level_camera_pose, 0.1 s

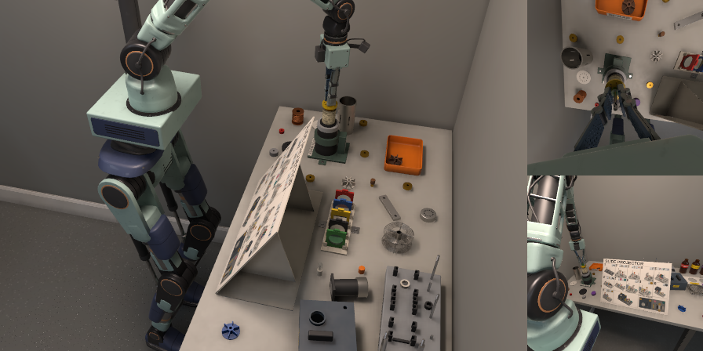R 192 906 1366, 0 100 0, 18 0 -98, 14. Base. Camera 1109, 0 66 75, 100 0 0
R548726592500600500518500402014 B500500500

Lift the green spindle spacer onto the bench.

R548724592500600501518501402000
